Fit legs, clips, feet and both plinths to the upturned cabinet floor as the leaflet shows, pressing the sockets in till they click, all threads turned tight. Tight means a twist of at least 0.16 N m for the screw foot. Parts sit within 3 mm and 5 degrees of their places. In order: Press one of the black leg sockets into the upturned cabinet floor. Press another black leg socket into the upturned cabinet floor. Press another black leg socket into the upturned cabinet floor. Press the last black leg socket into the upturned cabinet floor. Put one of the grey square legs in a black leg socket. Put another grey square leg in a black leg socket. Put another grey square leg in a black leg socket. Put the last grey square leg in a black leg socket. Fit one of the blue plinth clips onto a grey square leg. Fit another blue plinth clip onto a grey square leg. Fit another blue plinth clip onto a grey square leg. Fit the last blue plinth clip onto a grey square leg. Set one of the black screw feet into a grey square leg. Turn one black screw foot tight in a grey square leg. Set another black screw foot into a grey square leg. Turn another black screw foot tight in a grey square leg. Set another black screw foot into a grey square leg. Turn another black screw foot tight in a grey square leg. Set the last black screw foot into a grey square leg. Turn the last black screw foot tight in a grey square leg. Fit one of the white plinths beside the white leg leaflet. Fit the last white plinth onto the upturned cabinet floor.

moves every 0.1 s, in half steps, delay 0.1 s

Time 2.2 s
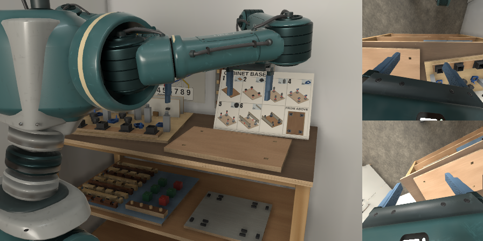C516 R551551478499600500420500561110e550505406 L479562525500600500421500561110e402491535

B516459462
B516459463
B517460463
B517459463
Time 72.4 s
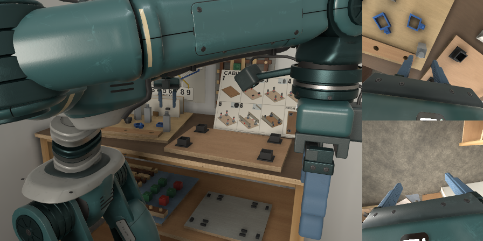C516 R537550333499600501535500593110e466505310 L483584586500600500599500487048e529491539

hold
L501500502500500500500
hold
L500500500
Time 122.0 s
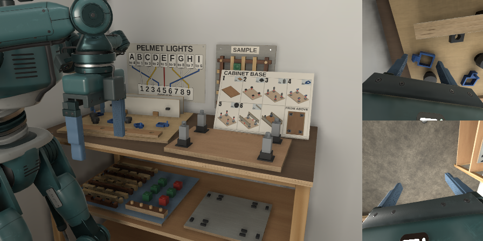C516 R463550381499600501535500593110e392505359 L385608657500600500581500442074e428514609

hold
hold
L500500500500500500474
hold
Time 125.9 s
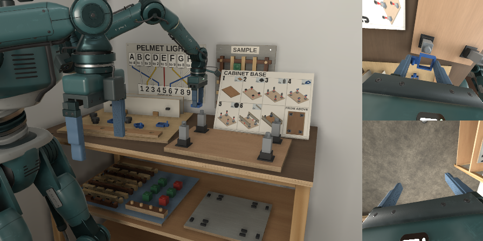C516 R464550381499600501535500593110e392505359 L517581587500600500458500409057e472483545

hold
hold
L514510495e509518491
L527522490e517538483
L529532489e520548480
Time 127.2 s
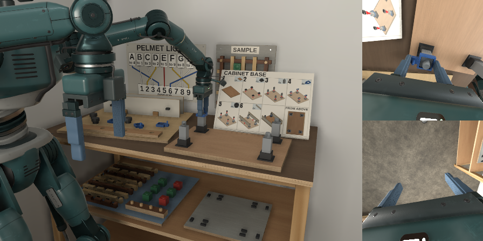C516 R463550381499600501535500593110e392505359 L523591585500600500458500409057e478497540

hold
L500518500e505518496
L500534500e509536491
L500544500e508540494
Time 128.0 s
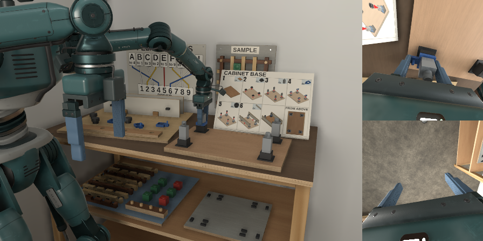C516 R463551381499600501535500593110e392505359 L523602585500600500458500409057e479507538

hold
L500510500500500500500
hold
L500510500500500500513
L500506500
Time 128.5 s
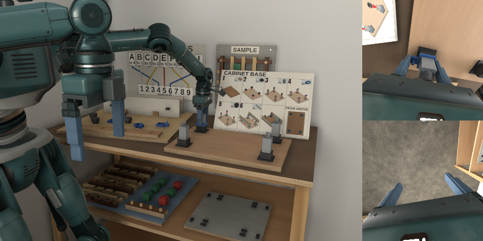C516 R463551381499600501535500593110e393505359 L523602585500600500458500409057e479508538

L501502502
L500494500
hold
hold
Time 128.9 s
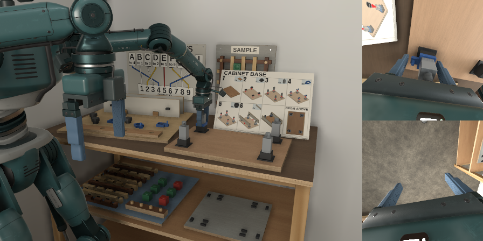C516 R463550381499600501536500593110e393505359 L523602585500600500458500409070e479508538

hold
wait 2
L500474500
L497450502500500500486
L474436509
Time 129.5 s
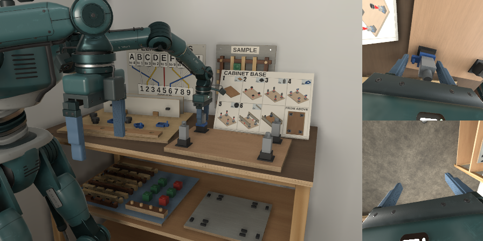C516 R464550381499600500535500593110e392505359 L523598585500600500458500409070e479506537

L447442519500498500500
L416466531500488500500
L394494537498474501500
L382508541498458501500
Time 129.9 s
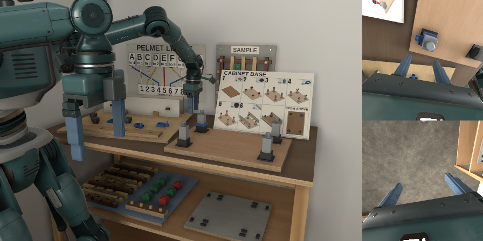C516 R463551381499600501535500593110e393505359 L509589589500600500463500407056e477494536

L380512542500448500500
L382514541501442502500
L384514542501440502500
L384514542500440500500
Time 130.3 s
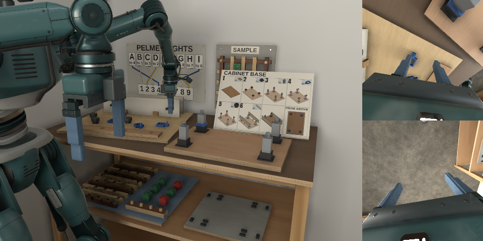C516 R463550381499600501535500593110e393505359 L484592598500600500502500400056e475488542

L382512541500442500500
L382514541498442501500
L382514541498442501500
L383514543501442502500
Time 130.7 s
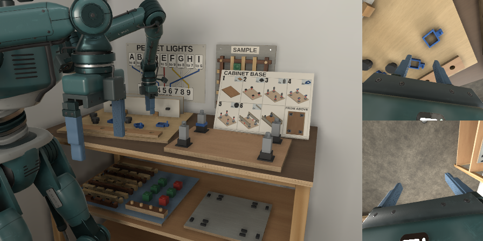C516 R463550381499600501535500593110e392505359 L459595607500600499544499410056e472486554

L383512543501440502500
L382512541501440502500
L383514540500442500500
L392514538500452500500
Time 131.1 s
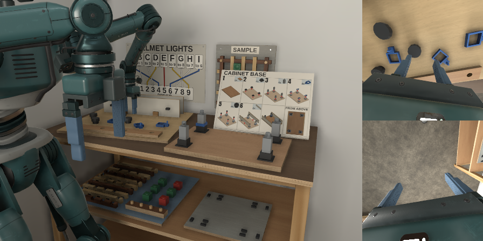C516 R463550381499600501535500593110e392505359 L434597616500600500578500438056e467490571

L403512536500462500500
L427508526501476502500
L453504517
L479500508
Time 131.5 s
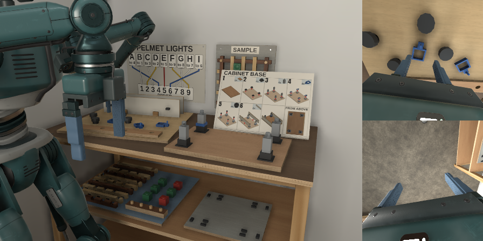C516 R463550381499600501535500593110e392505359 L415600623500600500591500459056e459496585

L492500503
L500500500500500500500
hold
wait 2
L499526498
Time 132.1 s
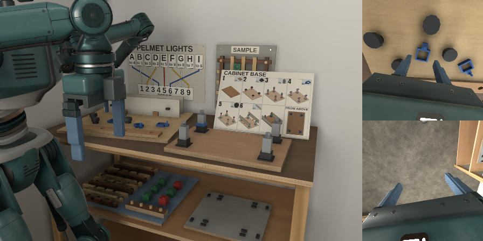C516 R463550381499600501535500593110e392505359 L413600624500600500591500459056e458497587

L499548498500498500500
L499552498
L500542500
L500524500
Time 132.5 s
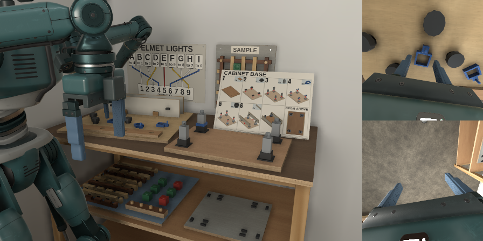C516 R463550381499600501535500594110e393505359 L413609623500600500591500460056e455499590

L500508500
hold
L500500500500500500474
hold
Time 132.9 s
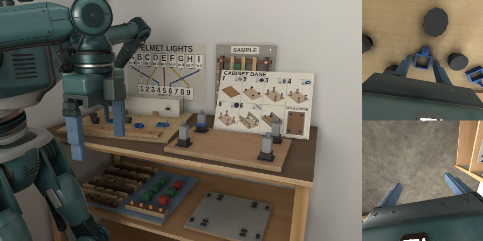C516 R463550381499600501535500593110e392505359 L413611623500600500591500460056e454501592

L500500500
hold
hold
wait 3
L502472499
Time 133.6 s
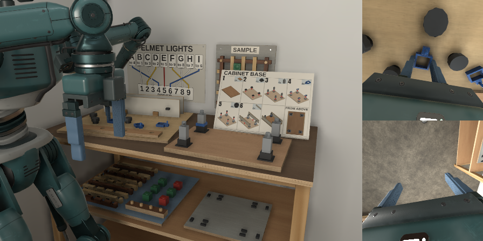C516 R463550381499600501535500593110e392505359 L413611623500600500591500459039e454501592

L508444494
L536432474
L564438452500502500500
L585462436
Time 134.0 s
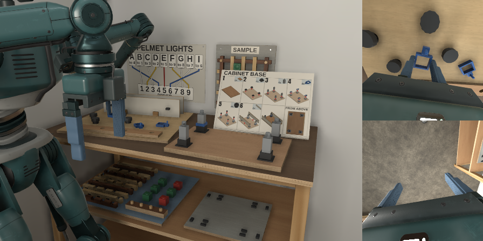C516 R463550381499600500535500593110e393505359 L416601621500600500591500459039e459496585

L590490430499502498500
L572512443
L546520464
L523516484
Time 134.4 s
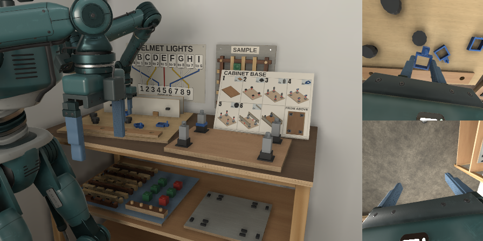C516 R464551381499600501535500593110e393505359 L434597607500600500591500458039e467487569

hold
hold
hold
B503499500
B510498500
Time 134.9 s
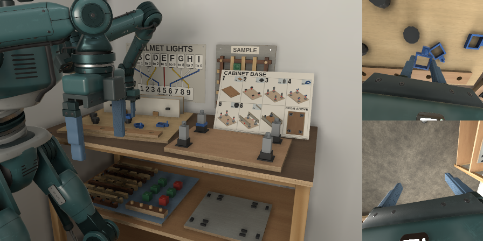C516 R463550381499600501535500593110e393505359 L436599605501600500591499458039e468487568

B520496500
B531493500
B541491500
B550489499
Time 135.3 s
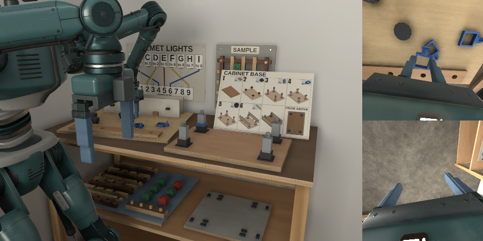C516 R470550377500600500535500593110e399505354 L443599601501600500591499458039e474487563

B556487499
B561486500
B565486500
B567486499
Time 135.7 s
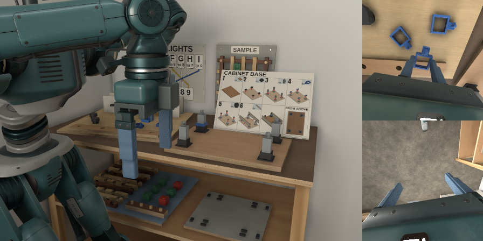C516 R490550363499600500536500593110e419505341 L463599588501600500591499458039e494488550

B566485499
B564485500
B559487500
B554488500
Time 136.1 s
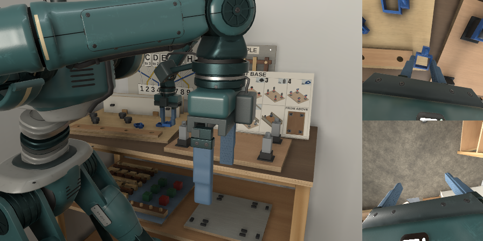C516 R514551347499600501536500593110e443505325 L487599572500600500591500458039e518488534

B547490500
B539491500
B529494499
B519496499
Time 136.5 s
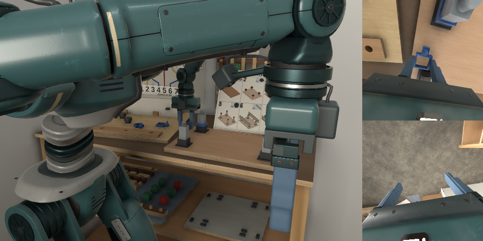C516 R532551335499600501536500593110e460505313 L505599560500600500591500458039e536488522

B508498500
hold
hold
hold
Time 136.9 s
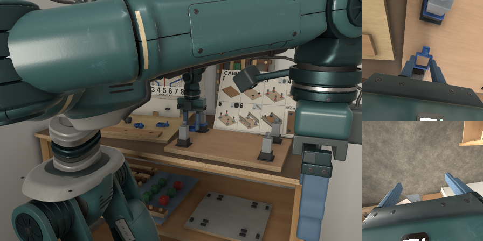C516 R536551333499600501536500593110e465505310 L509599557500600500591500458039e540488519

hold
hold
hold
L513480498
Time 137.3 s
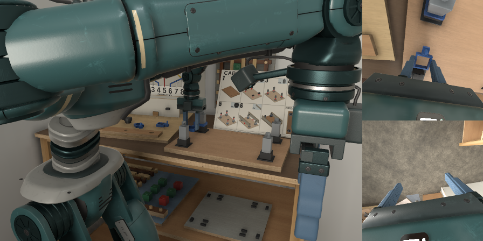C516 R535551333499600501536500593110e464505310 L509599557501600500591499458039e540488519

L532462494
L563454488
L593458484
L613464482
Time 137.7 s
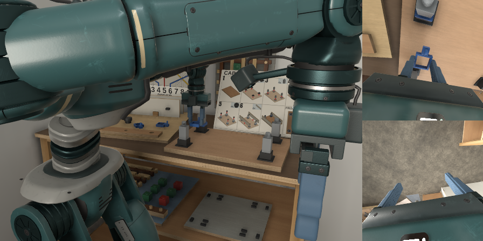C516 R535550333499600500536500593110e464505310 L516593556501600500591499458039e542484511

L621472479
L621476479
L622478480
L623478479
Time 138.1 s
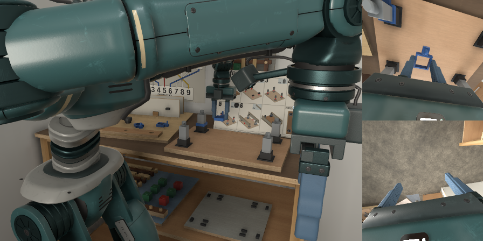C516 R535550333499600500536500593110e464505310 L541586552500600500591500458039e546484494

L623480479500500500500
L622480480
L622482480
L615486481
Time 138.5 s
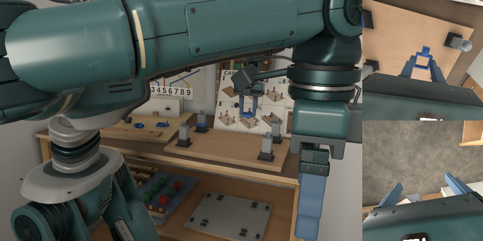C516 R535550333499600501536500593110e464505310 L568582547500600500590500457039e548489485

L603492482
L573502489
L547508493
L520508497
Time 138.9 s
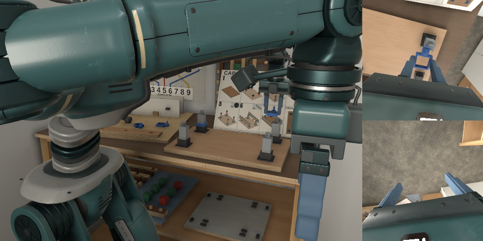C516 R536551333499600501536500593110e464505310 L589580543500600500590500457039e550497485

hold
hold
hold
hold
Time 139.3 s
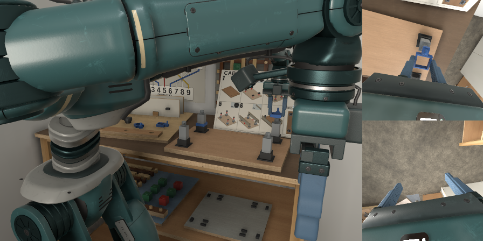C516 R535550333499600501536500593110e464505310 L591581543500600500591500458039e551498486

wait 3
L506510515
L514522529
L512532531
L509534523500500500500
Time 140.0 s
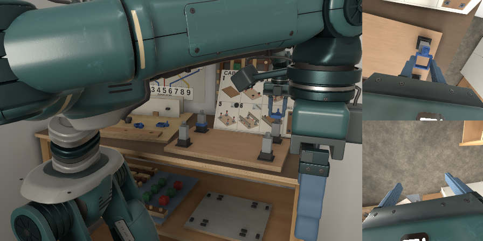C516 R535551333499600501536500593110e464505310 L593583546500600500591500458039e551501490

L505528511
L502520503
L500514500
L498512501
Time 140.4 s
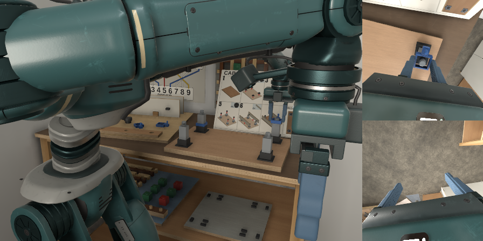C516 R535550333499600501536500593110e464505310 L594589549500600500591500458039e552506494

L500508500
hold
hold
hold
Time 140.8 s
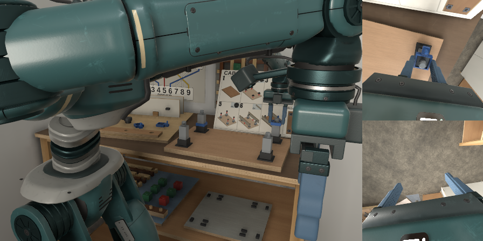C516 R535550333499600501536500593110e464505310 L594591549500600500591500458039e552507494

L500516500
L500534500
L498544501
L500542500
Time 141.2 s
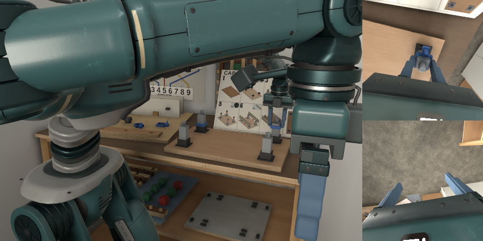C516 R535550333499600501536500593110e464505310 L594595549500600500591500458039e552510495

L500536500
L500530500
L500518500
hold
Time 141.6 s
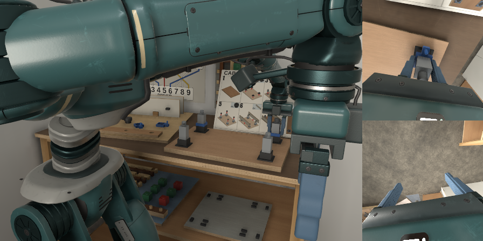C516 R535550333499600501536500593110e464505310 L594602549500600500591500458039e552515496

hold
L500504500500500500513
L500502500
hold
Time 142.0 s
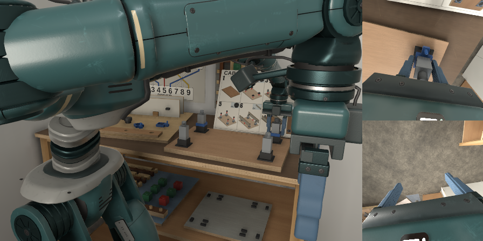C516 R535551333499600501536500593110e464505310 L594602549500600500591500458049e552515496

hold
L500498500
hold
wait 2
L500476500
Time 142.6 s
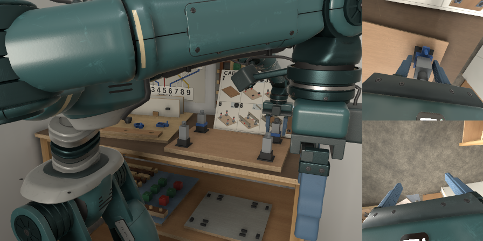C516 R535550333499600501536500593110e464505310 L594602549500600500591500458052e552515496

L500448500
L500418500
L496400501500500500504
L478398504
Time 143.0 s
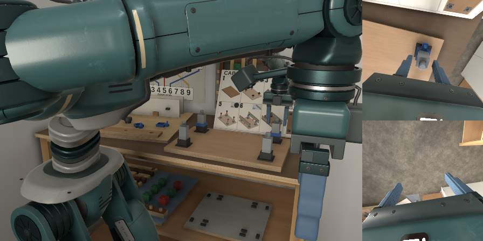C516 R535550333499600501536500593110e464505310 L594589549500600500591500458052e552508494

L454414509e487426485
L421462518
L398508523
L387538525
